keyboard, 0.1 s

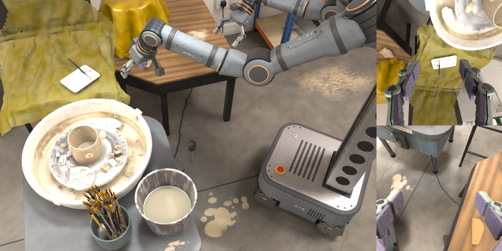R 154 1005 1268, -58 67 -47, -63 1 78, 106. L -192 866 935, -41 88 25, -70 -12 -70, 64. Camera 1231, 0 78 62, 100 0 0

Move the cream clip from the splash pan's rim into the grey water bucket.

R> f8 L> f9
